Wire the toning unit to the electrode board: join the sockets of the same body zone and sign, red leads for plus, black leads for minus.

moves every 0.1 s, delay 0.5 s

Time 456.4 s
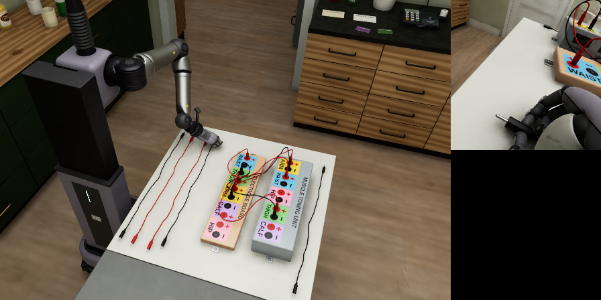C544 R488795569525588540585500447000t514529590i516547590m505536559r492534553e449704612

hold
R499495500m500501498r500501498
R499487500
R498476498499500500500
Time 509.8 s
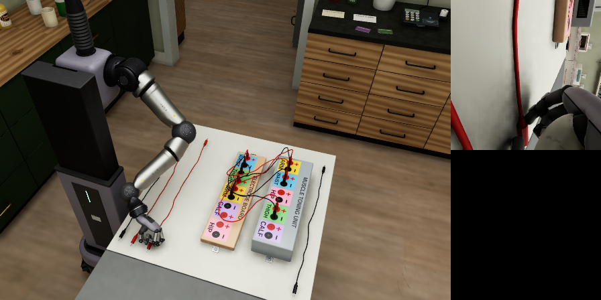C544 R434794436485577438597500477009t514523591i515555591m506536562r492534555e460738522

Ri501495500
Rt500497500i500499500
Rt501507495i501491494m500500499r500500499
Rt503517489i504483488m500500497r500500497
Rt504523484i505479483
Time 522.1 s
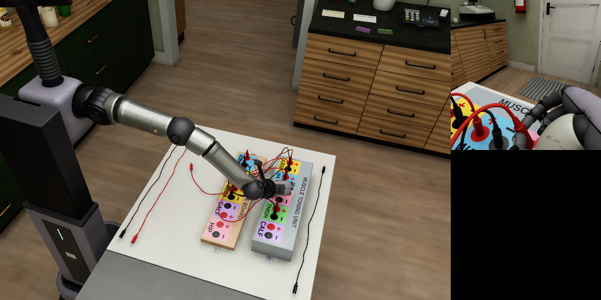C544 R551765484514565575598499482001t514528591i515547592m506538553r492537547e464699480

hold
hold
hold
hold
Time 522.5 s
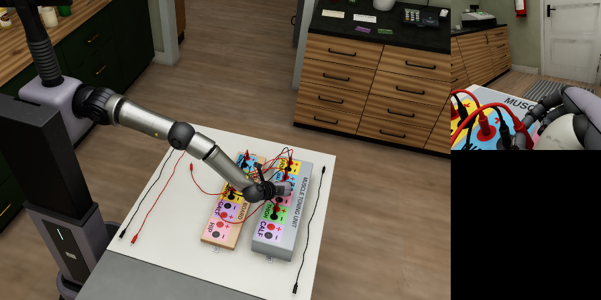C544 R552768487515561578598498482001t514528591i515547592m506538553r492537547e463705481

R499501499503500500500
R498502498504500499500
R498503498504500499500
R498502499t502515492i504485488
R498503499t502518490i504483486
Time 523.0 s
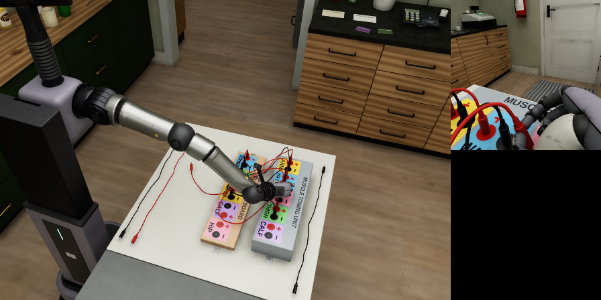C544 R552768487515560578598498482001t515528591i515547592m506538553r492537547e463707481

R497504499t503520488i505481484
R497503498t503522487i505480482
R498502498501500499500t504524485i506478480
R498501497501500498500t504525484i506477479
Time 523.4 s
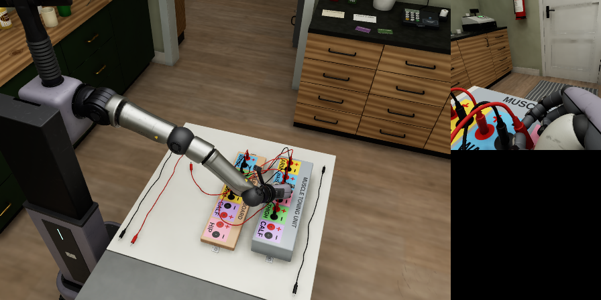C544 R552769486516558580598498482001t515528591i515547592m506538553r492537547e462710481

R497500497
R497500496501499498500
R496500496501499498500
R496500495501499497500
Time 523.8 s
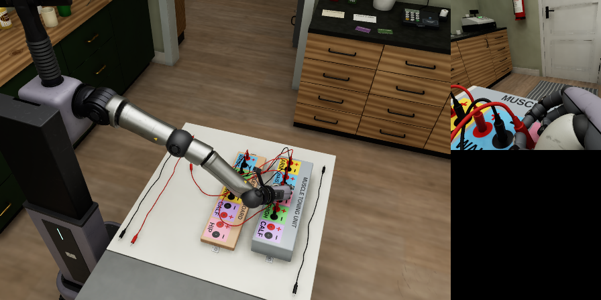C544 R552770485516557580598498481001t515529590i516547592m506538553r492537547e462713481

R496500495
R496500496501500498500
hold
hold
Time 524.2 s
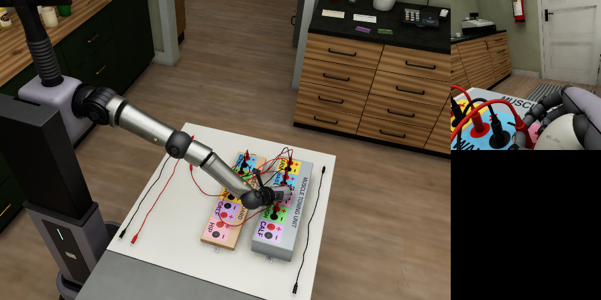C544 R552770484518557580598496481001t515529591i516547592m506538553r492537547e461715480

hold
hold
hold
hold
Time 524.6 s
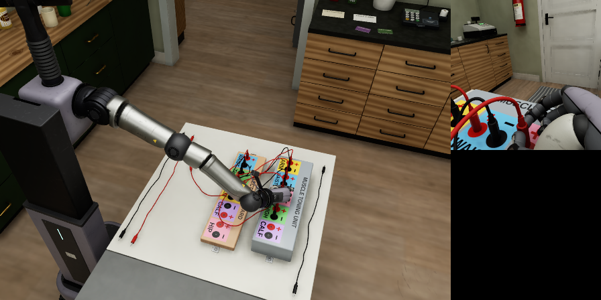C544 R551770483519556581598494481001t516529591i516547592m506538553r492537547e460716479

hold
hold
R497501499499499496500
R497503499498499492500
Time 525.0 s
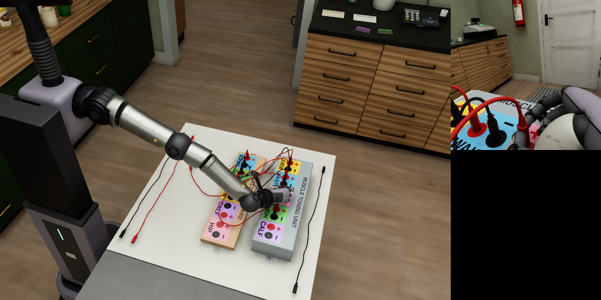C544 R551770483519555581598493481001t516529591i516547592m506538553r492537547e460716479

R497504499498500491500
R497505500499500491500
R496506500
R496507500500500496500
R496510500
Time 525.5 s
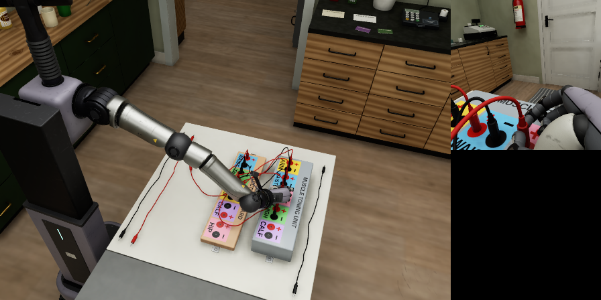C544 R551770483520555581598491482001t516529591i516547592m506538553r492537547e460716479

R496513500
R496512501
R496511501
Rt502525481i506477480
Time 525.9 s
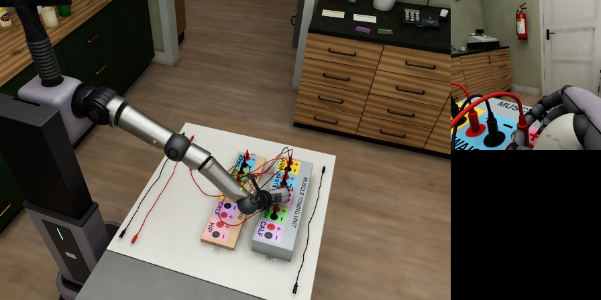C544 R551770483525555580597482482000t517529591i516547592m506538553r492537547e460717479

hold
hold
hold
hold
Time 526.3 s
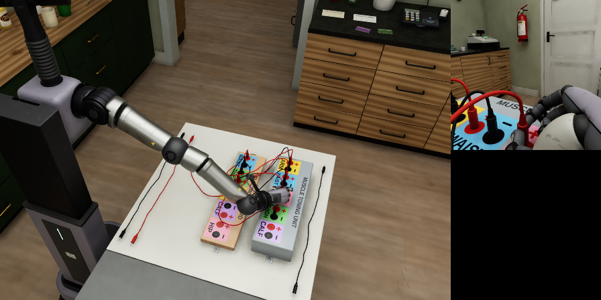C544 R551771483526556579597480483000t517529591i516547592m506538553r492537547e458721479

hold
hold
R497502502503500500500
R498497501501500500500t500519488i505481486
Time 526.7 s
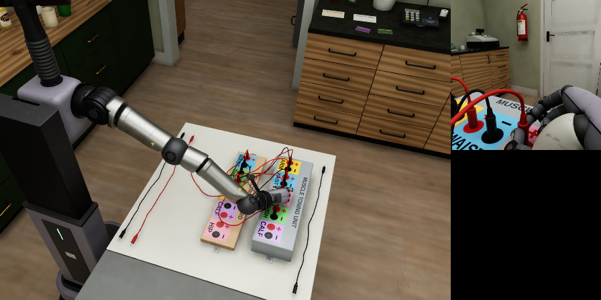C544 R552772483526557578597480483000t518530590i515547592m506538553r492537547e458721479

R498495502t499507496i501493496
Rt500499500i500501500
Rt500498500i500502500
Rt501497500i500502500
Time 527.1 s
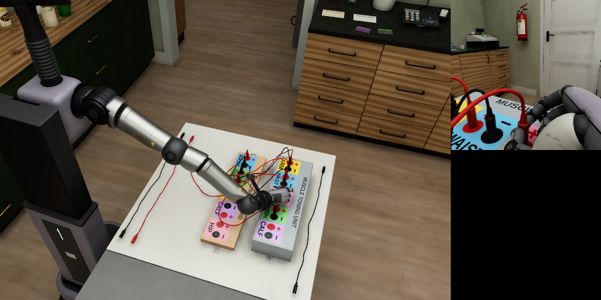C544 R552772482526558578596480483000t519530590i515547592m506538553r492537547e458721479

Rt501497499i500503499
Rt498495500i499507499m500499504r500498503
Rt496497500i499505499m500500505r500497505
Rm500500505r500498505
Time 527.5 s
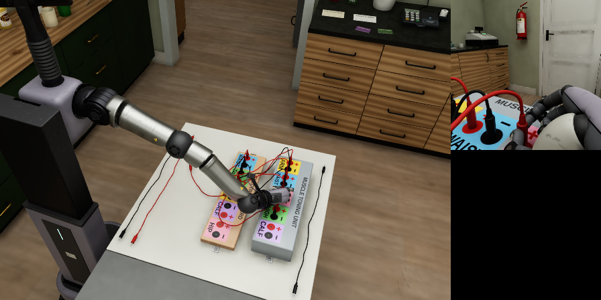C544 R552771482526558577597481482003t518528591i515549593m506538553r492537547e461714480

Rt498500500m500500505r500499505
Rm500500504r500500504
R498497500502501503500t499500500m500499504
R498494500503502507500
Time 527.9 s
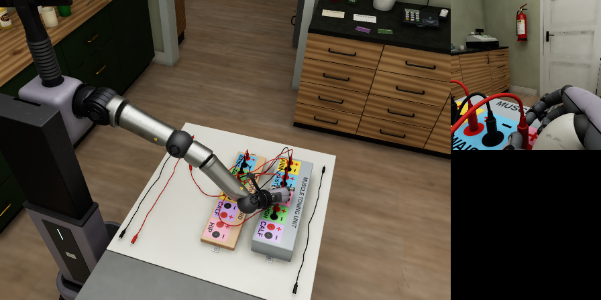C544 R552771483526557578597481482009t518524590i515554592m506537555r492535548e461714480

R497491500504503510500
R497490500504503512500
R497490500504503511500
R498491501504502510500
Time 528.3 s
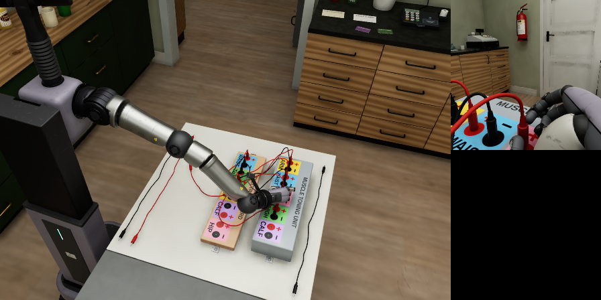C544 R552771483526557578597481482010t515523590i514555592m506537561r492534554e461714480

hold
R498496501501501504500
hold
hold
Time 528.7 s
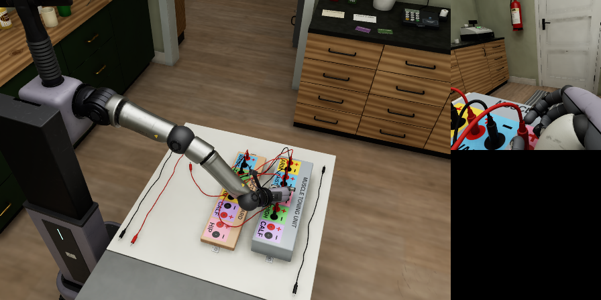C544 R551768482522557580597492479010t515523590i514556592m506536562r492534555e463708480

R499499501
hold
hold
hold
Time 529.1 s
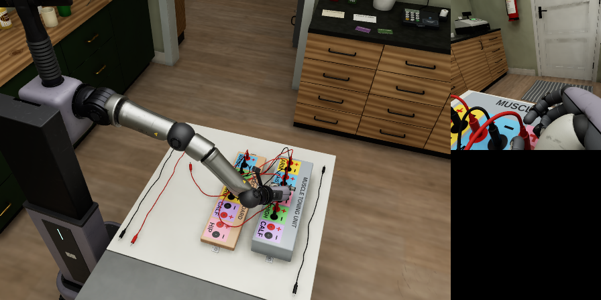C544 R551767482519556581597500477010t515523590i514556592m506536562r492534555e463705480

R499498501
R499498501500499499500t500504500i500496500
Rt500505500i501495500
Ri501495500
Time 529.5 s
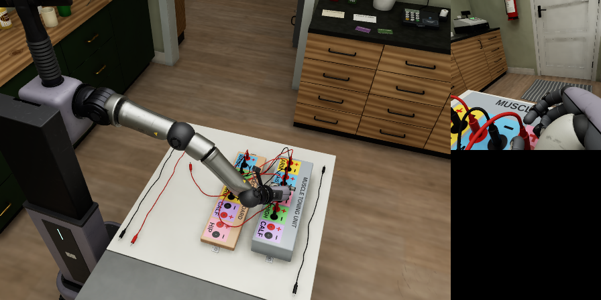C544 R551767482519556581597500477010t515523590i514556592m506536562r492534555e463705480

Ri501495500
hold
Rt500501500
Rt500502500
Rt500501500
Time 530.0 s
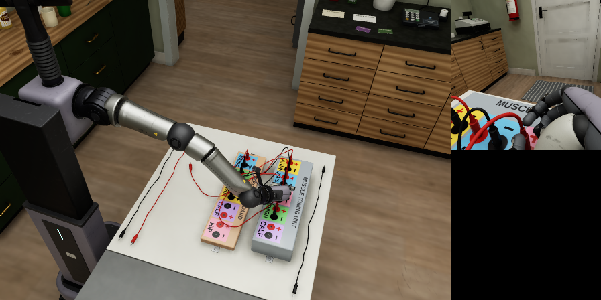C544 R551767482519556581597500478004t515527590i515552592m506536562r492534555e463705480

Rt500502498i500495498m500501499
Rt501508496i502491495m500500498r500500498
Rt502513492i503487491m500500497
R498500502t501510495i502489494r500500498
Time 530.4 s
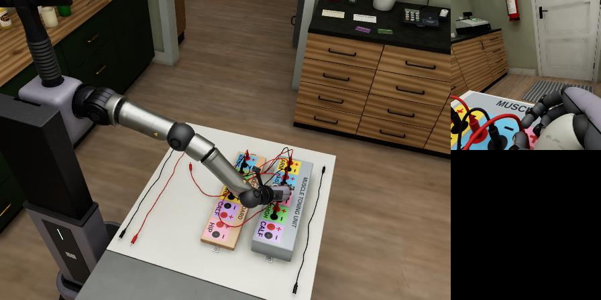C544 R551767482519556581597500478001t515529590i516548592m506536562r492534555e463705480

R499501502i501491495m500500497r500500498
R499504502t501508496m500500497r500500498
R499505502t501507497i501493497r500500498
R498507502t501505498i501495498m500500497r500500498
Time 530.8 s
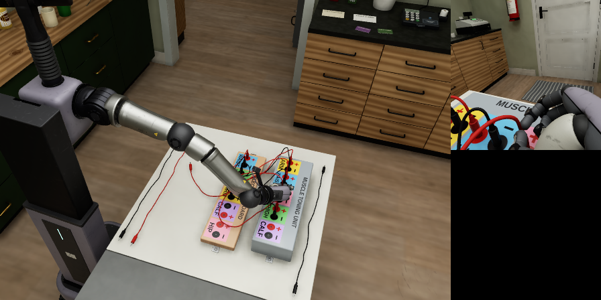C544 R551767482519556581597500478000t515530590i517545591m506536561r492534554e463705480

R498508502t500504498i501496498r500500498
R498508502t500503499i501497499r500500498
R498508502t499502500m500501500r500501499
R498508501i500498499m500501501r500501500
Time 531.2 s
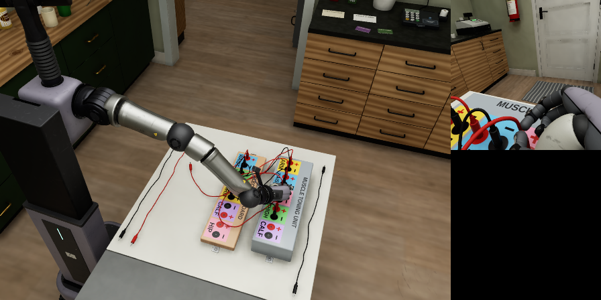C544 R551766483519555581597499478000t514530590i516545591m506536557r492534552e463706480

R498509501t499501500m500500502r500500501
R498510502m500500503r500500502
R498511502i500498500r500500502
R498512502t499504499i500496499
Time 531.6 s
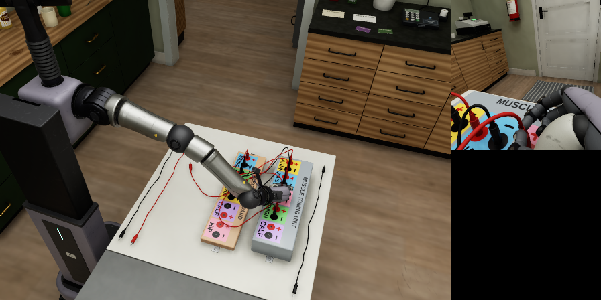C544 R551768483519555581597499478000t515530590i516545592m506536555r492534549e463708480

R498513502t500506498i501494498m500500498r500500499
R497514503r500500498
R497513503
R496512502t499505499i500495498m500500498r500500498
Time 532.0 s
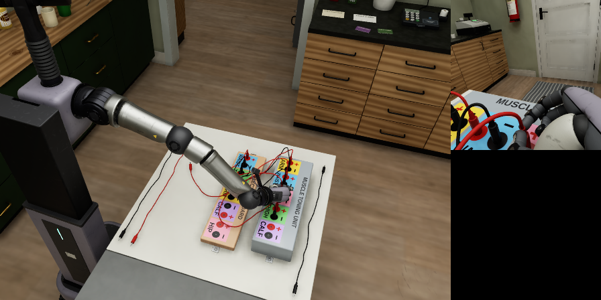C544 R551768483519555581597499478000t515530590i516545591m506537557r492535551e462709480

R496513501t499504499m500500498r500501498
R497514500i500496498m500500498
R497515500m500501498
R498515501t500505498i501495498
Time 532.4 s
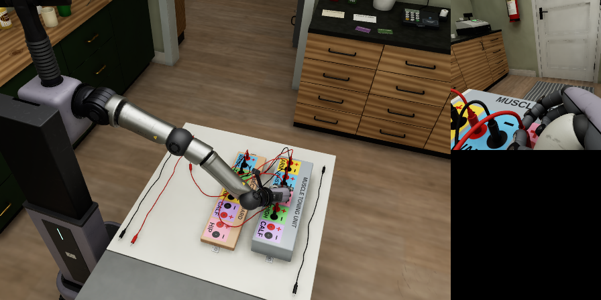C544 R551769483519555581597499478000t516530589i516545591m506537556r492535550e462712480

R498515502t499507497i501493497
Rt500510496i502490496
R497515502t500512495i502489495
Rt500513494i502488494r500501499
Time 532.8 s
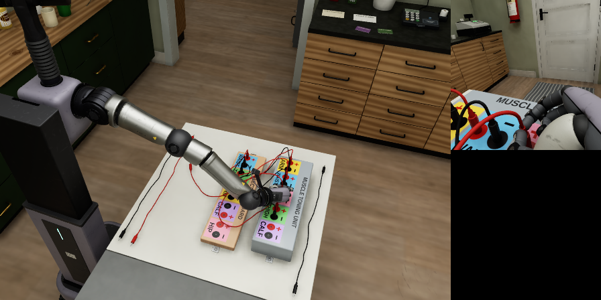C544 R551769483520555581597498478000t516530589i516545591m506537554r492536548e462713480

Ri502489494
Rt500512495i502490495
hold
R497511501t499509496i501492496r500499501
R498503501500500501500t499503499i500499500m499500503r500498503
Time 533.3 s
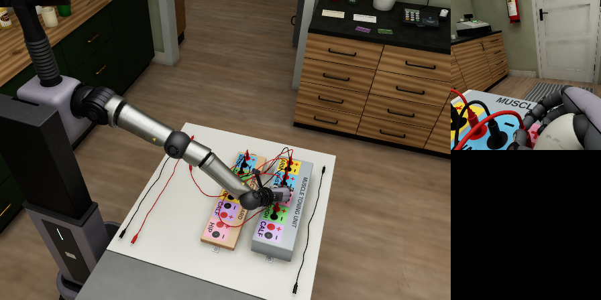C544 R551770483520555581597498478000t517530589i516544590m506538553r492536547e461715480

R498500501500500500500t498496501i499508502m499500505r500498506
R499499501t498494501i498511502m500498507
R498494498t498493501i498512502m500499507r500499505
R496484492i498507501r500499504
R494470486i499501500
R493455482t499500500i500499500r500500501
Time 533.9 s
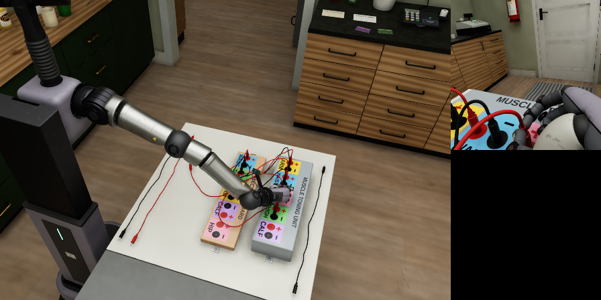C544 R551770483520555581597498478000t517530589i517544590m506538553r492536548e461714480

R494449483t500501500
R495451486
R496462491e501472503
R497477495e501486502
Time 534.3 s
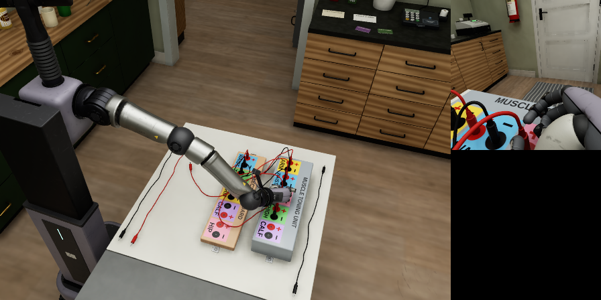C544 R551769482520555581597498477010t515523590i515556591m505536562r492534555e462709480

R498490499500499500500e500496504
hold
hold
hold
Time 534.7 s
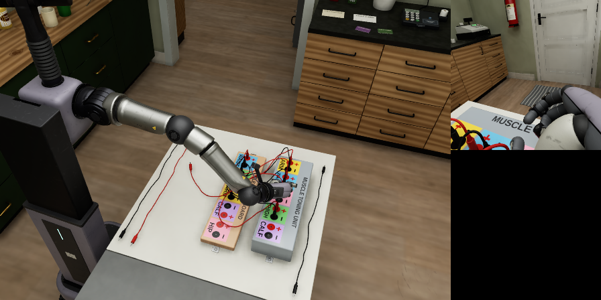C544 R550754477520555581597498477010t514523591i514556592m505537562r492534556e463695478

hold
B501500500
R499499501 B507502500
B519506500
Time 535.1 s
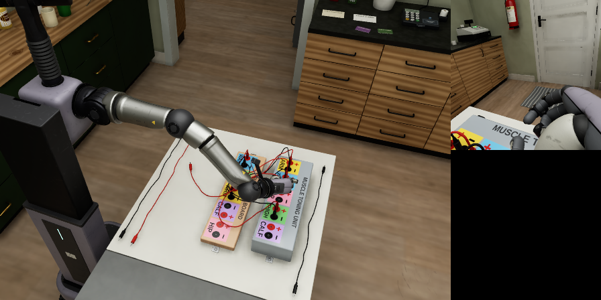C544 R550749475520555581597498478010t514524591i514555592m505537562r492534556e463691479

B533511500
B545515500
B553517500
B557518500
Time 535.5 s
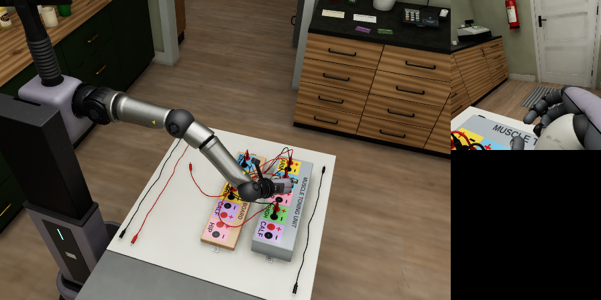C544 R549749475519555581598498478010t514524591i514555592m505537562r492534556e463691479

B557518500
B554517500
B548515500
B539513500
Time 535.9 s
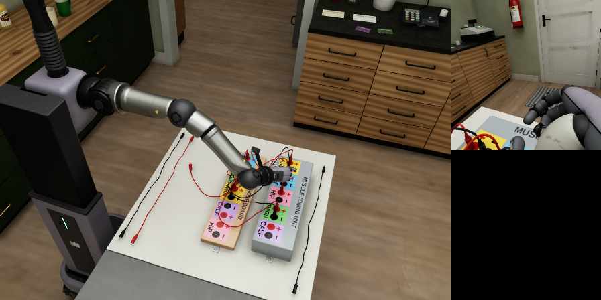C544 R550749492519555581598498478010t514524591i514555592m505537562r492534556e464691492

B527509500
B513504500
hold
hold
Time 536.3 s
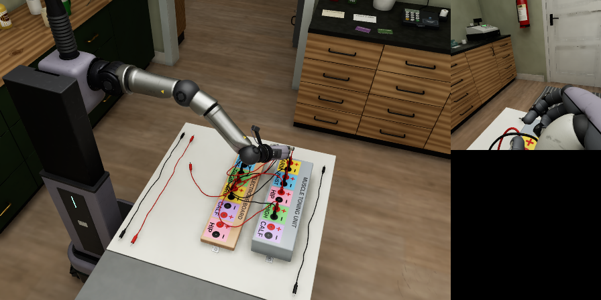C544 R552749517519555581598498478010t514524591i514555592m505537562r492534556e465691518

hold
hold
hold
hold
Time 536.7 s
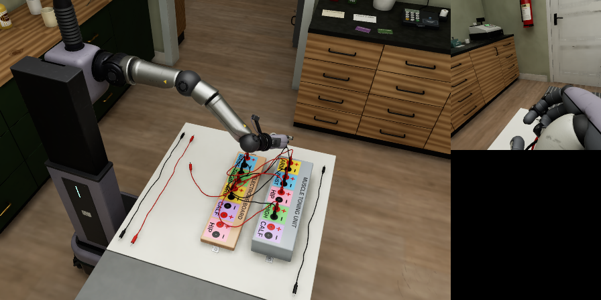C544 R552749529519555581598498478010t514524591i515555592m505537562r492534556e466691531

hold
R489501504499500500500
R478502510498500500500
R463504517496499501500
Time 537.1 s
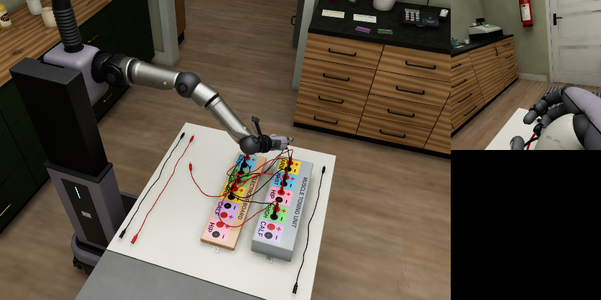C544 R552749527519555581598498478010t514524591i515555592m505537562r492534556e466691531

R451506522493498501500
R443507525491497502500e490451509
R440508527490497502500
R439510527489496503500
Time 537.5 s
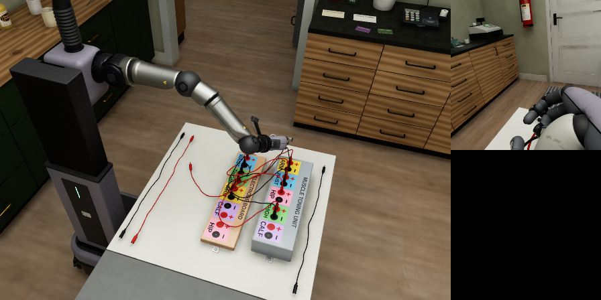C544 R551749527520556581598498478010t514524591i515555592m505537562r492534556e466690531

R439512527488496503500
R439515526487496503500e490473510
R440518526487496503500e493479511
R442523525487496503500e497487511
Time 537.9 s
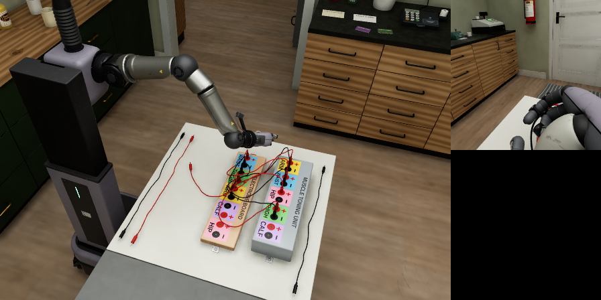C544 R536752534518561577598497479010t514524591i515555592m505537562r492534556e464675533

R444526525487497503500e499494507
R446530523488497503500e503502506
R447532523488497503500e506508505
R448534522489497503500e510516504
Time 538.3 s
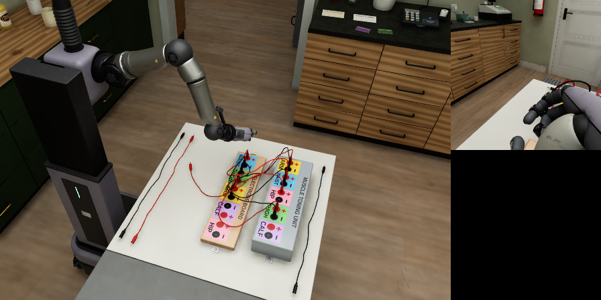C544 R516756542514572568599497483010t514524591i515555592m505537562r492534556e460663535

R450535521490497502500
R456536518491497502500
R465535515493498501500
R477532510
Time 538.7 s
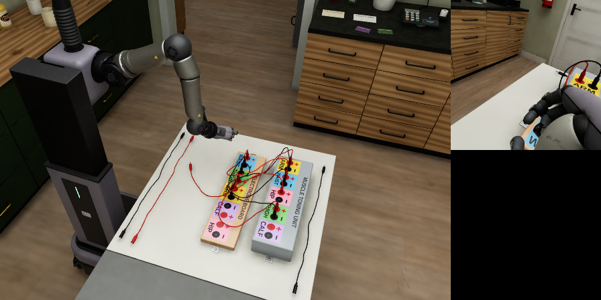C544 R498765549509581558599498487010t514524591i515555592m505537562r492534556e459660538

R487527506
R495518503
hold
hold
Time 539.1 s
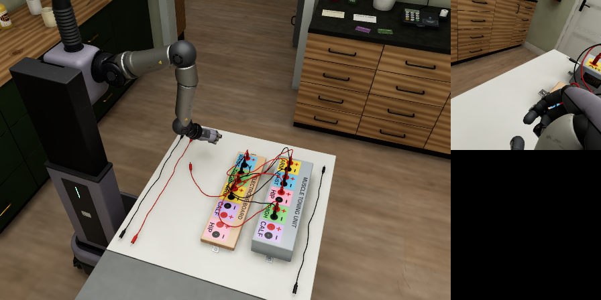C544 R483777555505587549599500490010t514524591i515555592m505537562r492534556e463666539

hold
hold
hold
hold
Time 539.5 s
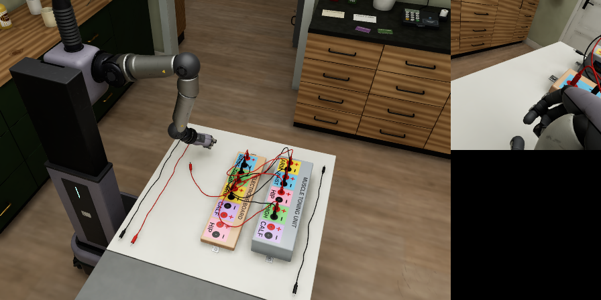C544 R478786557505588547600500491010t514524591i515555592m505537562r492534556e465676536

R500499500
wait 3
R495497489500499500500
R490494477500497500500e500498503
R483491461500494500500e501499504
R478489450500491500500e502502503
R475487442500489501500e502507500
R473488440500489501500e502514495
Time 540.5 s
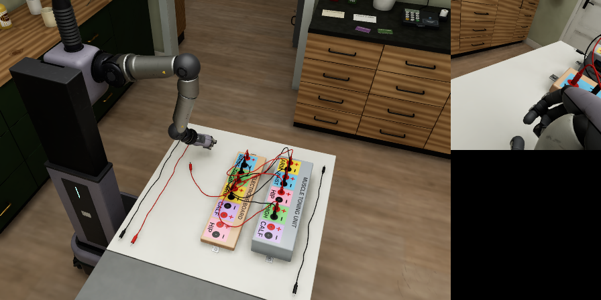C544 R478786557505588547600500491010t514524591i515555592m505537562r492534556e465677536

R475493443500490501500e503522493
R477500450500491500500
R484509464
R490516479
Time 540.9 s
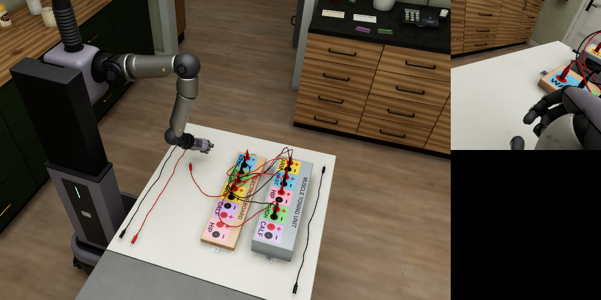C544 R474784546503588547600499496010t514524591i515555592m505537562r492534556e466676537

R495514492
hold
R499503501
hold
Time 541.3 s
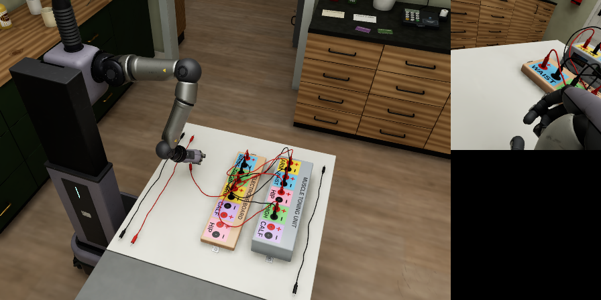C544 R466781527496588547600500508010t514524591i515555592m505537562r492534556e466682535

hold
hold
R499505509
R498511516
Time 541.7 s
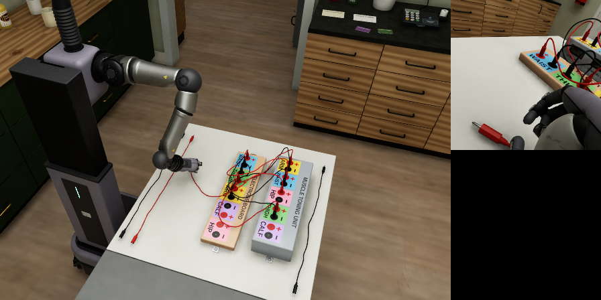C544 R464786522495588547599500510010t514524591i515555592m505537562r492534556e466689532

R497516520
R497517518499499501500
R498516513
R498513508
R499511505
